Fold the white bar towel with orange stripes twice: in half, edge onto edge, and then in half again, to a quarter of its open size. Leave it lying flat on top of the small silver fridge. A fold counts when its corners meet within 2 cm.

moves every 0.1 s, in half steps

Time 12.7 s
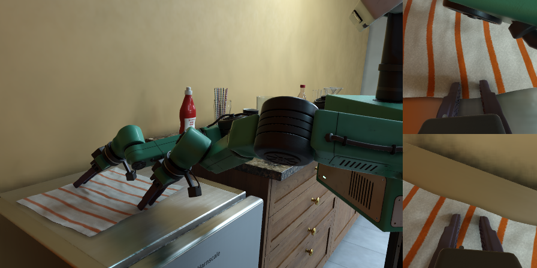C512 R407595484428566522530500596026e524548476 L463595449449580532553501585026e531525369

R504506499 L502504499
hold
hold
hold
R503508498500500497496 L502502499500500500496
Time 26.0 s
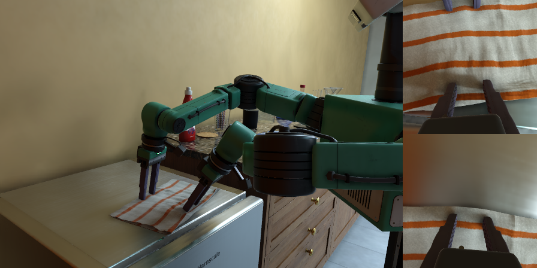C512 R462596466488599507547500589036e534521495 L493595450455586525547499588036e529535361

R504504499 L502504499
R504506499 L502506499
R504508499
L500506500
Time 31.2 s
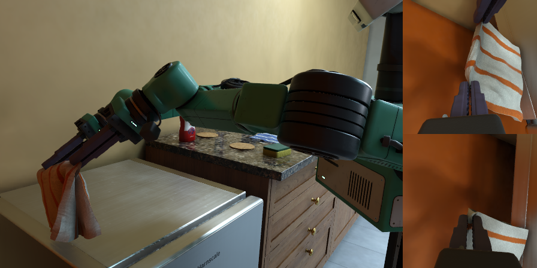C512 R415561416434556449539583541007e523523477 L439549394424564494552566554003e534514340

hold
hold
R504498499 L503498498498500501500
R506498501 L504498499
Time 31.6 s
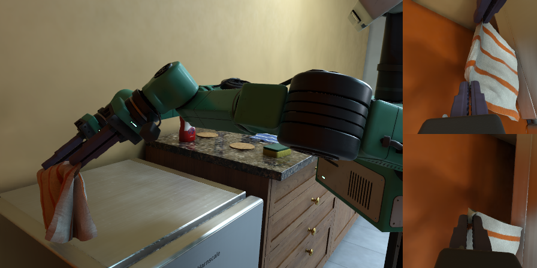C512 R415561416434556450539582541007e523523477 L439549393424564493551567554003e534514340

R517504512502500499500 L516502511502500499500
R532510529505500496500 L532510529505500496500
R551518547506500495500 L551520547506498495500
R563526560510500493500 L562528559508498494500
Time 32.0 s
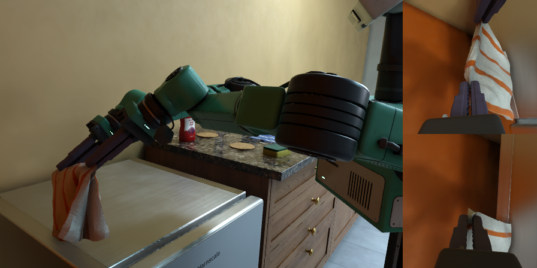C512 R422564423436559452541580544007e526523485 L446553400425566495553563557003e533515341

R567538565510500493500 L567540565508500491500e494504519
R565548563510500490500 L563550563508500491500
R560556560508500491500 L558558557508500491500
R554558555508500491500e537510539 L554566552508500491500
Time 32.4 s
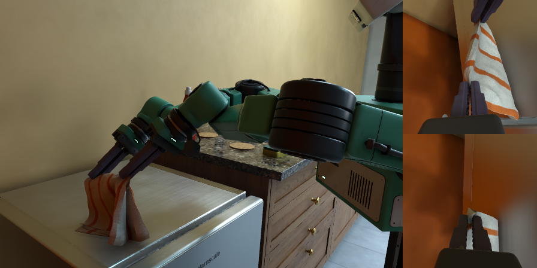C512 R435574437439566456546575548007e536525497 L459564414429571499556556561003e532517345

R551560551507498492500e531508531 L552570549507500492500
R547554549508498494500e533514530 L549574545506500495500
R546550548508500494500e529514525 L548576544506502495500
R545546546506500495500e531516524 L547578542506502495500
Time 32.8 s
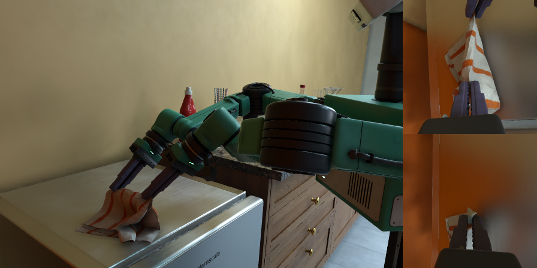C512 R444586448442571459549570552007e543527504 L469580424432574503558551563003e530523350

R546540548505500494500 L548572544506500495500
R550534550 L552562549505500496500
R548524547503500498500 L549546545503500498500
R540514540503500498500 L541530537503500498500
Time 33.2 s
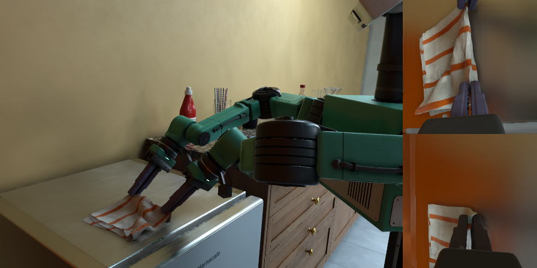C512 R454593458444573461550568554007e553531510 L479592434434575505559548564003e529531358

R525506523 L527516522
hold
hold
hold
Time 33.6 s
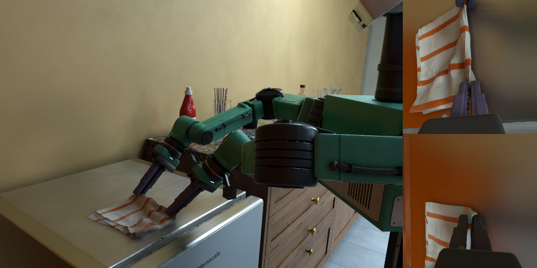C512 R455593460445574461551567554007e556531512 L481594436435575505560547565003e529532360

hold
hold
R502498499500500500511 L503498500500500500515
R502498499
